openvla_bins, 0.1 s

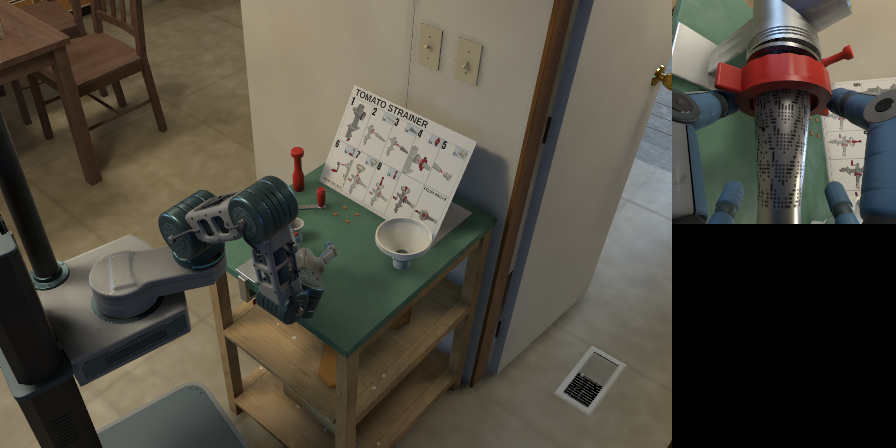R -88 78 1652, -8 -27 96, 94 -34 -1, 118, tips 0 -63 157, 63 0 159, 0 74 157, -74 0 158. Base. Camera 2031, 0 -75 -66

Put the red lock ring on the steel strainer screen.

126 128 129 128 128 128 164 128 128 128 128 128 128 128 128 128 128 128 128 128 128 128
